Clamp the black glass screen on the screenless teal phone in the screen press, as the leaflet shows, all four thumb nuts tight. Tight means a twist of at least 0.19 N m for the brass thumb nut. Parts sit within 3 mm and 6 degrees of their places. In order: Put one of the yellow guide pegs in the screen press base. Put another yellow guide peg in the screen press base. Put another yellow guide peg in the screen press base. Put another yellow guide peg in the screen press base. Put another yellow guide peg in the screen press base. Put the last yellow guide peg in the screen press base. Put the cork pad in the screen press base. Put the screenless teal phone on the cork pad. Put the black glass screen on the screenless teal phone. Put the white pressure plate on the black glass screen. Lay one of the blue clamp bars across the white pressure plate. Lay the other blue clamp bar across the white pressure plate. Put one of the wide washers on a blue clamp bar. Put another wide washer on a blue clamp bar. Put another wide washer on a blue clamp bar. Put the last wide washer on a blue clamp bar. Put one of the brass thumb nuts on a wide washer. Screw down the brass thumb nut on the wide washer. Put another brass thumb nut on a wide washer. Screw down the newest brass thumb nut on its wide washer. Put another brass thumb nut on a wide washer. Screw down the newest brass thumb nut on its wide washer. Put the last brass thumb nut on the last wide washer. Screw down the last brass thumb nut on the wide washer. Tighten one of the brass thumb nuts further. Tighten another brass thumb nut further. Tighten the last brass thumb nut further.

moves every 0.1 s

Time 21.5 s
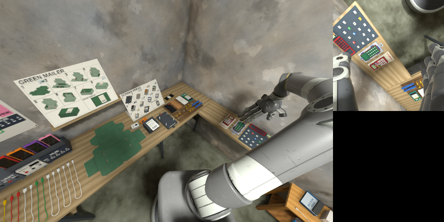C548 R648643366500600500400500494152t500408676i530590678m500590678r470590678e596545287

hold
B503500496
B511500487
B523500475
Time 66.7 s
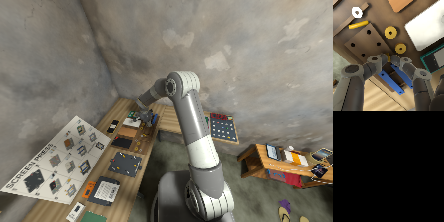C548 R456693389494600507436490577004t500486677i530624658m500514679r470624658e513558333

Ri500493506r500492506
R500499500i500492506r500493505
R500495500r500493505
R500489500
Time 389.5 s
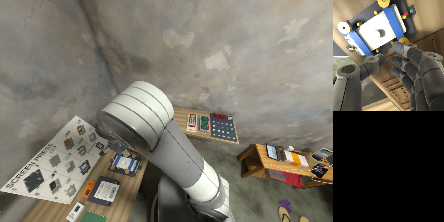C548 R429677322498600502423497563012t500481676i530516678m500517678r470517678e488538282

R489502503500449501500
R489503502500450501500
R489503502500450500500
R489504503500450500500
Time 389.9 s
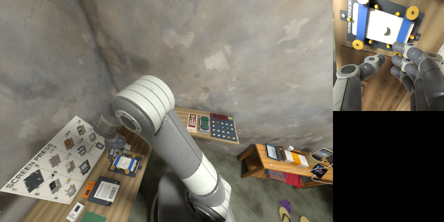C548 R424679323496600500401496490012t500481676i530516678m500517678r470517678e489540291

R489505503500450500500
R489507503500451500500
R489509503500455501500
R493511502500467501500e495510513
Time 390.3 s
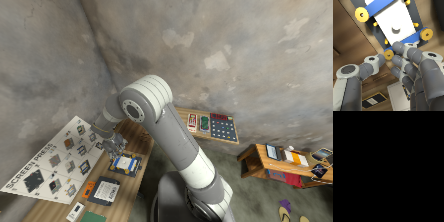C548 R419682325497600497434496425012t500481676i530516678m500517678r470517678e488545301

R496511501500480500500
R498508499500491500500
R500506500t500504500i500496500m500496500r500496500
R500503500r500495500
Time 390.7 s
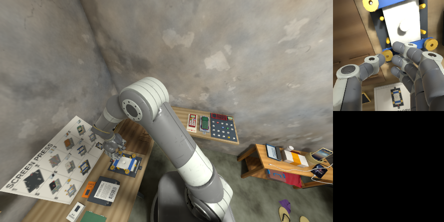C548 R418686325498600497449496414011t500482676i530516678m500516678r470516678e486548303

R500502500500502500500t500504500i500495500m500495500r500495500
R500501500500503500500t500505500i500495500m500495500r500495500
R500501500500503500500t500505500i500495500m500495500r500495500
R500502500500504500500t500506500i500495500m500494500r500495500
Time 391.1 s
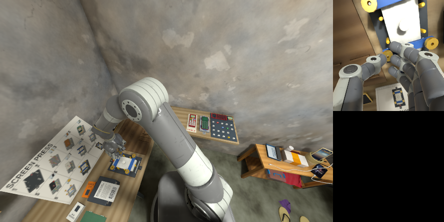C548 R418686325498600497446496416006t500485676i530510678m500514679r470510678e486548303

R500502500500506500500t500506500i500497500m500493499
R500503500500514500500t500505498i500498499m500495498r500498499
R500503500500524500500t500513494i500494497m500491496r500494497
R500504500500538500500t500521488i500490495m500486493r500490495
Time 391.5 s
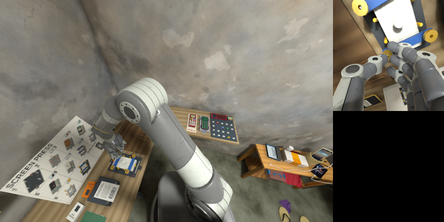C548 R417686325497600498430496429002t500487676i530505677m500513679r470506677e485547301

R500503499500549500500t500524487i500490495m500484493r500490495
R500503499499554500500
R499503499499554500500i500497499
R498503499500554500500e486500476
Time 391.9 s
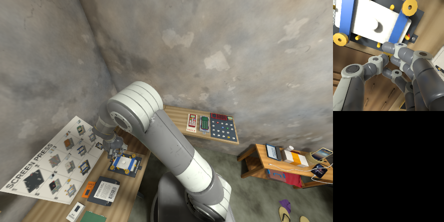C548 R418686325496600500400496499002t500488676i530496672m500514679r470496673e481546293

R498503499500555500500
R498503499500555500500
R497503500500554500500
R497503500500554500500
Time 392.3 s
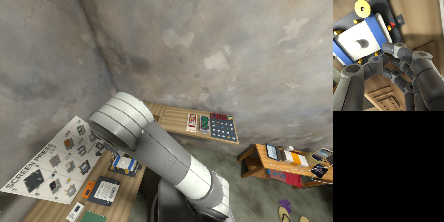C548 R418686325497600502425496566002t500488676i530496673m500514679r470496672e476546283

R497503500500555500500
R497503501500555500500
R497503501500552500500
R497502502500543500500e487509482
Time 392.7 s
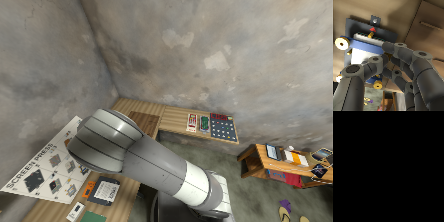C548 R418686325500600504497496600002t500489676i530496673m500514679r470496672e471549274

R498502502500531501500
R498503503500517501500
R500503503
R500503503500502500500
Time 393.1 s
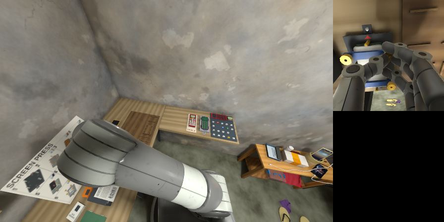C548 R418686325501600503534497594002t500490675i530496673m500515680r470496672e469551271

hold
hold
R500503503500506500500
R500503503500512500500
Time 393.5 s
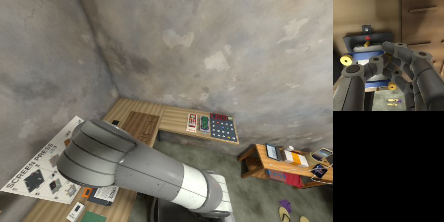C548 R418686325501600503536497593002t500490675i530496673m500515680r470496672e469551271

R501503503500518500500
R501503503500523500500
R502503502500520500500
R502503502501515500500
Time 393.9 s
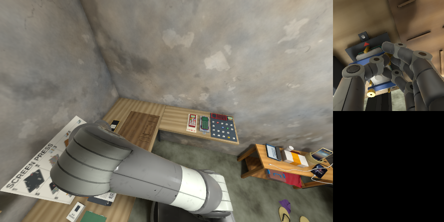C548 R418686325502600502562497579001t500491675i530496673m500515680r470496672e467552268

R503503502500509500500
hold
hold
R503503502500511500500
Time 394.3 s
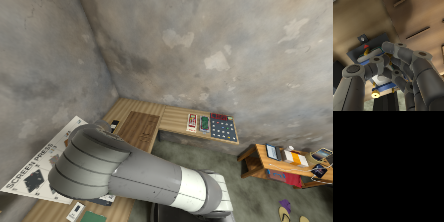C548 R418686325502600502567497574001t500491675i530496673m500515680r470496672e467553267

R503503502500522499500
R503503502500533499500
R503503501500542500500
R503503501500546500500e488515483
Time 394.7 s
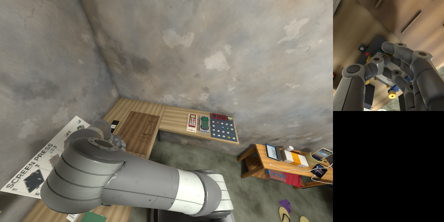C548 R418686325503600501593497536001t500491675i530496673m500515680r470496672e464556263

R503503500500546500500
R503503500500546500500
R503504499499547499500
R503504499499547499500
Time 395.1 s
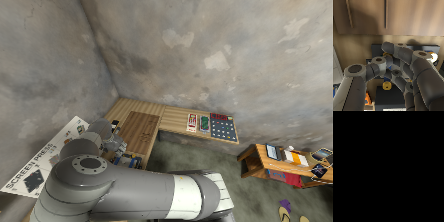C548 R418686325503600499595497468000t500498671i530496673m500514679r470496672e459562256

R499502498500545500500t500513493i500499500m500482493r500499500
R499502498500537500500
R499502499500526501500
R499502499500514501500m500481493r500499500
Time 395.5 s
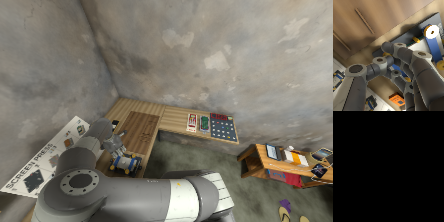C548 R418686325502600497564497423000t500499671i530495673m500515679r470495672e456567251

R499502499500505500500
hold
Rt500507495i500502501m500484494r500502501
Rt500504497i500504502m500487495r500504502
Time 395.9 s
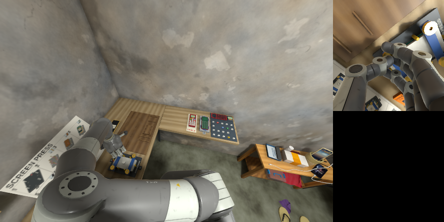C548 R418686325502600497561497421000t500498671i530495673m500514679r470495673e456568250

Rt500498499i500508503m500491497r500508503
R499501499t500488502i500514504m500499499r500515504
R498500499t500482504i500518504m500505500r500518504
R498499499t500484504m500506500
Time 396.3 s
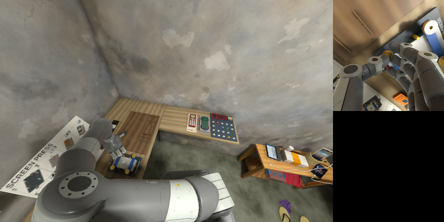C548 R418686325502600497561496421001t500489673i530508677m500514678r470508677e456568250

R500498500
R501498501500498500500m500502500
R500499500500488500500t500498501m500499500
R500500500500475500500t500500501r500501500
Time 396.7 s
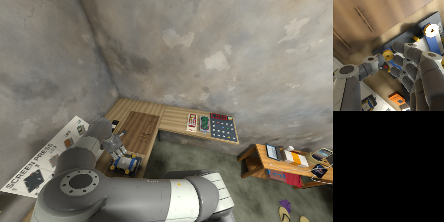C548 R418685325502600498571497430016t500479675i530516678m500519679r470516678e457567251

R501500501500461500500
R501500501500450500500t500501500m500499499
R500499500500445500500t500501500
R500499500500444501500t500501500m500499500e511484515
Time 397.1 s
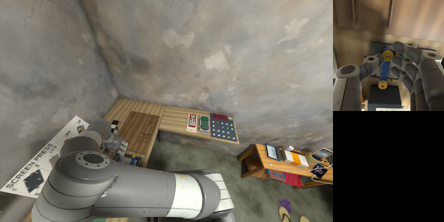C548 R418685325503600500600497500014t500480676i530516678m500517678r470517678e461560258

R500500500500444501500m500499500
R500500500500445500500t500501500
R500499501500445500500
R501499500500445500500
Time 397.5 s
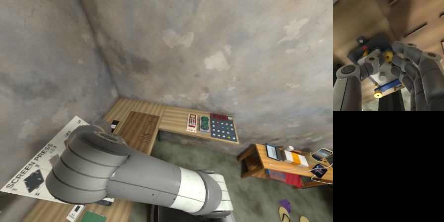C548 R418685325502600502573497569013t500481676i530516678m500517678r470517678e466553266

R501500500500444500500
R500500500500444500500
R499500500500445501500
R500500500500447501500
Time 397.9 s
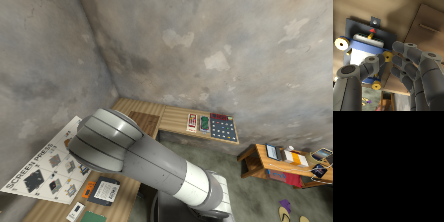C548 R418686325499600503484496599012t500481676i530516678m500517678r470517678e472548275

R500501500500457500500
R500502500500469500500t500504500i500495500m500495500r500496500
R500502500500484500500t500505500i500494500r500495500
R501502500500498500500i500494500m500495500r500495500
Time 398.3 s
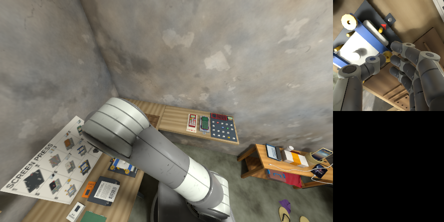C548 R418686325498600503448496585007t500483676i530512679m500514679r470513678e475547281

Rt500505500i500494500m500494500r500495500
R500502501500503500500t500506500r500495500
R500502501500504500500m500493499r500495500
R500503500500506500500t500506500m500497499
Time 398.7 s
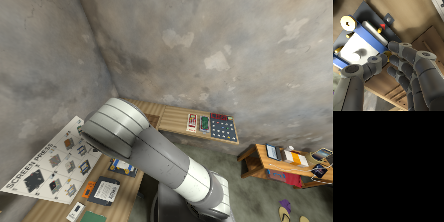C548 R418686325498600503452496587002t500486677i530507679m500512680r470508678e475547281

R501503500500513500500t500509496i500495498m500493497r500496498
R500504500500521500500t500517491i500490495m500488494r500493496
R500504501500532500500t500524486i500487493m500483492r500490494e489507485
R500503501500540500500t500523487i500491496r500492496
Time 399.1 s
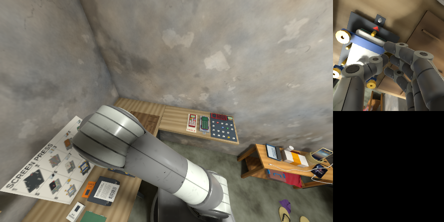C548 R418686325499600503487497599001t500489675i530497673m500513679r470499674e473548277

R500503501500544499500
R501503502500546499500
R502503502500546500500
R503503502500545500500
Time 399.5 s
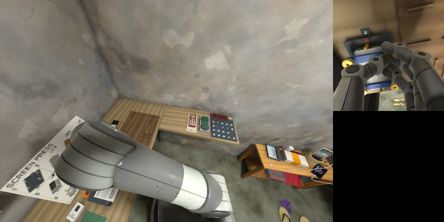C548 R418686325501600503551497586001t500490675i530494673m500514680r470497673e468551270

R503503501500545500500
R502503502500544500500
R502503502500537499500
R503504501500527499500
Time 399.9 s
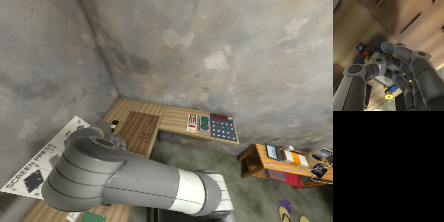C548 R418686325503600502589497545000t500498671i530494673m500513679r470497673e464555264

R501502498500515500500t500513493m500481493r500499500
R501502498
Rm500481493
hold
Rm500482493
Rt500505497i500505502m500487495r500505502
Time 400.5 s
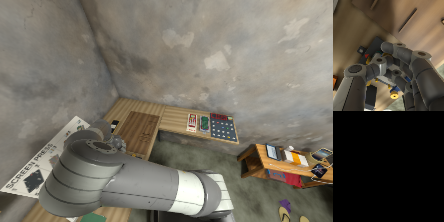C548 R418686325503600502593497538000t500498671i530494673m500513679r470496672e464556262

R501501499t500492502i500515504m500497497r500514504
Rt500483504i500519505m500504499r500519505
R500500499t500483504i500517504m500505500r500516504
R500498500m500505500
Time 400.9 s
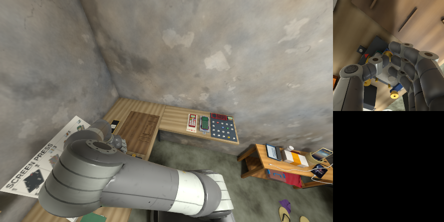C548 R418686325503600502593497537005t500488673i530511677m500516678r470512677e464556262

R500498500500498500500t500490503m500502500
R500499500500488500500t500497501i500502500
R500500500500476500500e504495507
R500500500500461500500t500501500
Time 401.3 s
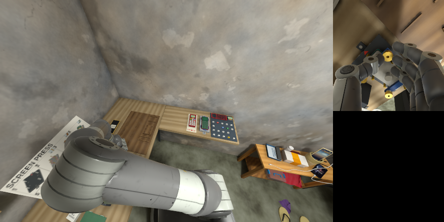C548 R418685325503600502587497549015t500479676i530516678m500518678r470516678e465554264

R500500500500449500500
R500499501500444500500t500502500m500499500
R500499501500443500500
R499499500500444500500
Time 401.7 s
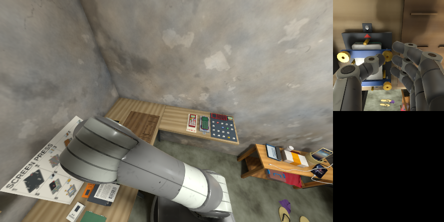C548 R418685325501600504516496599013t500481676i530516678m500517678r470516678e471549273

R500500500500446500500e512493519
R500501500500456500500
R500502500499469500500t500503500i500496500m500495500r500496500
R500502500499484500500t500504500i500495500m500494500r500495500
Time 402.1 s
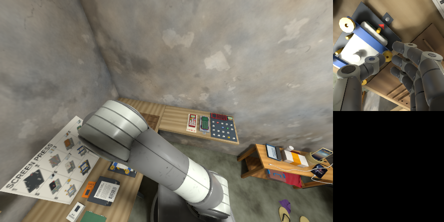C548 R418686325498600503450496587011t500482676i530516678m500516678r470516678e475547280

R500502500500497500500t500504500i500495500m500494500r500495500
R500502500500502500500t500505500i500495500m500494500r500495500
R500502500500503500500t500505500i500495500m500494499r500495500
R500503500500504500500t500505500m500494499
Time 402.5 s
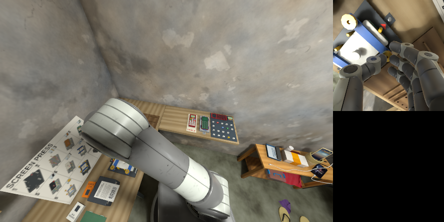C548 R418686325498600503448496586003t500485676i530510678m500511679r470509678e475547281

R501503499500506500500t500505500i500497500m500497499
R501503500500513500500t500508496i500496498m500493497r500496498
R500503500500521500500t500517492i500492496m500488495r500492496
R500503500500531500500t500523486i500489494m500483492r500489494
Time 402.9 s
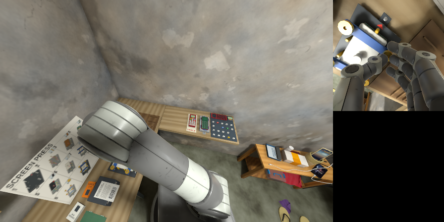C548 R418686325498600503465497594002t500487676i530504677m500512679r470504677e474547279

R500503500500540500500t500523488
R501503501500544500500t500522488m500483493r500495498
R502503502500546500500i500499500r500499500e486510481
R502503502500546500500
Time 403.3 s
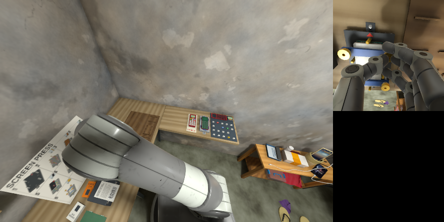C548 R417686325500600503518497598002t500489675i530496672m500515680r470496672e470550272

R502504501500545499500
R503504501499545499500
R502504501499544500500t500515492
R501502499500536500500m500483493
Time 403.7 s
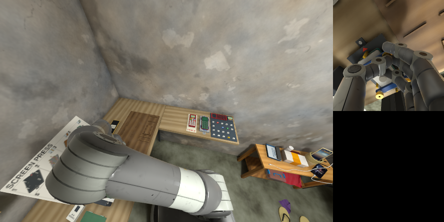C548 R418686326502600502580497559000t500497671i530497673m500512679r470496673e465554265

R501502498500526500500t500513493i500498500m500482493r500499500
R501502498500514500500
Rm500481493
R501503497499502500500t500513493r500499499
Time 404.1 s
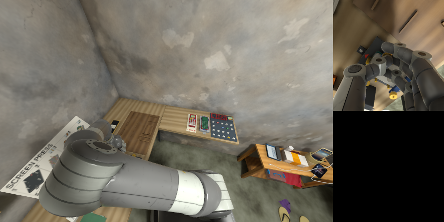C548 R418686326502600502592497539000t500497671i530495673m500513679r470496673e464556262

Rr500499500
Rt500510494i500501500m500484493r500500501
R500502498t500503497i500506502m500488495r500505502
Rt500491502i500515504m500498498r500514504
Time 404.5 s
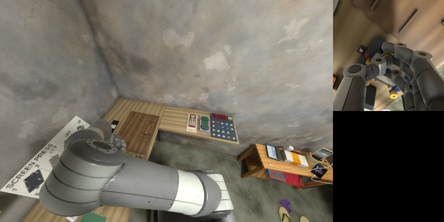C548 R418686326502600502592497539000t500497671i530496673m500513679r470496673e464556263

R500501498t500483504i500520505m500505500r500519505
R500500498t500483504m500506500r500517504
R500498499t500488503
R501498500500499499500m500502500
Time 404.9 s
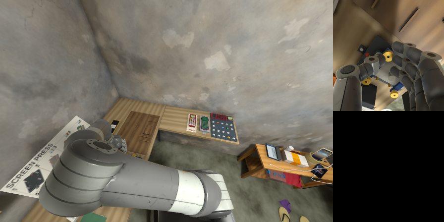C548 R418685325503600501592497539014t500481675i530516678m500518679r470516678e464556262

R500499500501490498500t500498501
R499500500502478497500
R499500500502466497500t500501500m500499499
R500500500501456499500t500501500
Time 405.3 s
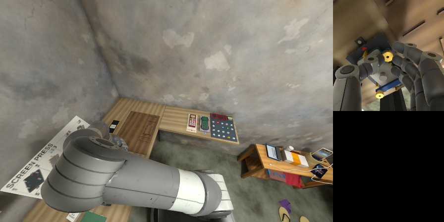C548 R418686325505600505569492572014t500480675i530516678m500518679r470517679e465555264

R500499500501451500500
R501499500500451500500m500499500e514488514
R500500499500451500500
R500500500500451500500
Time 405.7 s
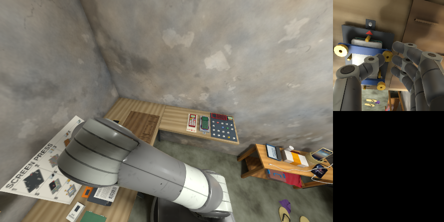C548 R418685325500600508499492600013t500480675i530516678m500517678r470517679e471549270

R501499500500451500500
R501500500500453500500
R500501500500462501500
R500502500499473501500
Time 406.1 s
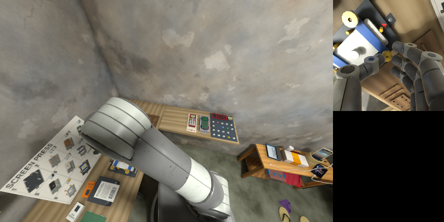C548 R418685325495600507439491579013t500480675i530516678m500517678r470517679e477545280

R501501500499486500500
hold
Rt500501501
hold
R500501500t500503501i500495500m500495500r500495500
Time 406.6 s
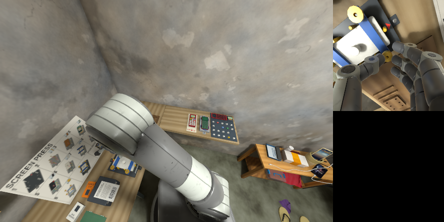C548 R418686325494600506433492574012t500481676i530516678m500517678r470517679e478545282

R500501500500501500500t500505500i500494500r500494500
R500502500500502500500t500506500m500494500r500494500
R500502501500502500500t500506500i500494500m500494500r500494500
R499502501501503500500t500507499m500499499r500495499
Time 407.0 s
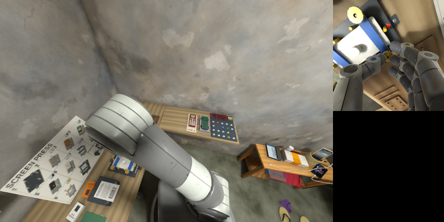C548 R418686325495600505435492575006t500483677i530510679m500513679r470511679e477545282

R499502501501504500500t500508499
R499503501500505500500t500508497i500498499m500494498r500497499
R499503501500511500500t500516492i500494496m500488496r500494497
R499503501500519500500t500523488i500490495m500484494r500490495
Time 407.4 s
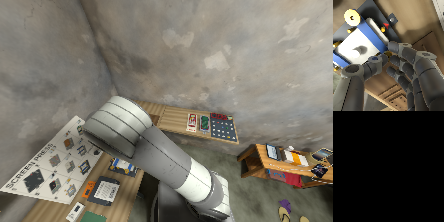C548 R418686325496600506443493582002t500488676i530506677m500513679r470506677e476546280

R499503501501529501500t500523487i500490495m500483493r500490495
R499503501501536501500
R498502502500532500500e487508483
R498502503500524500500t500521489r500499500
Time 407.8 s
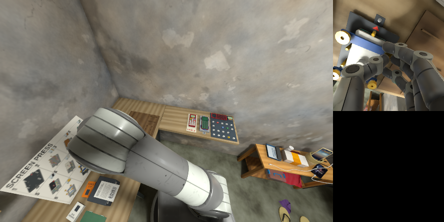C548 R418686325498600507484493599001t500490675i530496673m500514680r470496673e472548274

R499502503500514500500
hold
R501503503
hold
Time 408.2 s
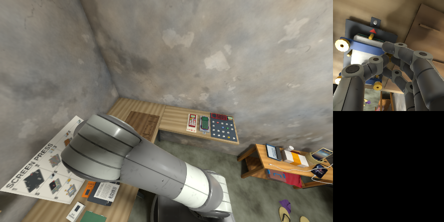C548 R418686325499600507495493600002t500490675i530496673m500515680r470496673e471548272

R501503503501503500500
R501503503501510500500
R501503503500520500500
R500503504500531500500
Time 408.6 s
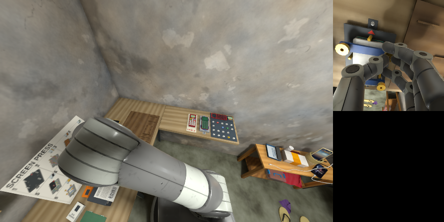C548 R418686325500600508510492599002t500490675i530496673m500515680r470496673e470549270

R501503504500538500500
R501503503500534500500
R502503503500525500500
R502503503500514500500
